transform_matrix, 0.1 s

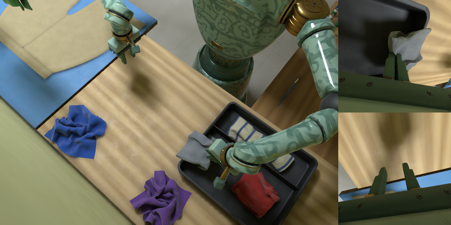R 489 -197 102, 0 2 -100, 100 -4 0, 34. L 587 275 77, -1 -37 -93, -1 -93 37, 3. Base. Camera 856 304 933, -32 -26 -91, -65 76 1
right matrix: 0.042 0.999 0.005 0.489 0.999 -0.042 0.018 -0.197 0.018 0.004 -1.000 0.102; gripper: 0.034
left matrix: 1.000 -0.005 -0.013 0.587 -0.010 -0.929 -0.371 0.275 -0.010 0.371 -0.928 0.077; gripper: 0.003
base: 0.000 0.000 0.000

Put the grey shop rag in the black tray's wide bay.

left matrix: 1.000 -0.005 -0.013 0.587 -0.010 -0.908 -0.419 0.294 -0.010 0.419 -0.908 0.073; gripper: 0.000
